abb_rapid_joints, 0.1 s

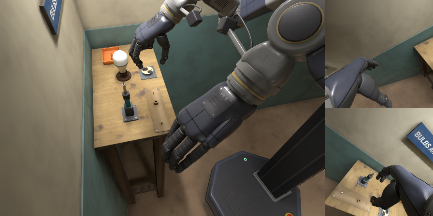R joints 77 50 -66 115 37 -91 28, 455 -353 230, 1 0 -100, 97 -26 1, 50, tips 15 14 124, 24 79 125, 7 79 125, -10 40 66, -21 39 59. L joints 6 82 -78 93 45 -98 79, 491 -50 274, 0 0 -100, -100 0 0, 96, tips 15 12 123, 21 -106 124, 4 -106 125, -13 -107 122, -28 -104 102. Torso joints 691. Base. Camera 628 101 619, -26 -57 -78, -91 42 0
T_ROB_R: MoveAbsJ [76.9,49.7,-66.0,115.1,37.0,-91.1,28.0], vmax, fine, tool0;
T_ROB_R: g_MoveTo 49.9;
T_ROB_R: Set_thumb [14.7,14.3,124.1];
T_ROB_R: Set_index [24.2,79.2,125.1];
T_ROB_R: Set_middle [6.6,79.3,125.4];
T_ROB_R: Set_ring [-9.9,40.0,65.6];
T_ROB_R: Set_little [-21.5,38.9,58.5];
T_ROB_L: MoveAbsJ [5.6,81.7,-77.6,93.0,44.9,-97.6,78.8], vmax, fine, tool0;
T_ROB_L: g_MoveTo 96.0;
T_ROB_L: Set_thumb [15.0,12.0,123.1];
T_ROB_L: Set_index [21.1,-105.7,124.2];
T_ROB_L: Set_middle [4.0,-106.2,125.3];
T_ROB_L: Set_ring [-12.5,-106.9,121.5];
T_ROB_L: Set_little [-28.1,-104.4,102.2];
Set_torso [691.0];
Set_base [0.0,0.0,0.0];

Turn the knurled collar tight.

T_ROB_R: MoveAbsJ [78.0,49.0,-66.4,116.6,37.1,-92.0,27.8], vmax, fine, tool0;
T_ROB_R: g_MoveTo 49.7;
T_ROB_R: Set_thumb [14.8,14.5,124.1];
T_ROB_R: Set_index [24.2,79.3,125.0];
T_ROB_R: Set_ring [-10.0,39.9,65.7];
T_ROB_R: Set_little [-21.3,39.1,58.5];
T_ROB_L: MoveAbsJ [5.6,81.7,-77.6,93.0,44.9,-97.5,78.8], vmax, fine, tool0;
Set_base [0.1,0.1,0.0];
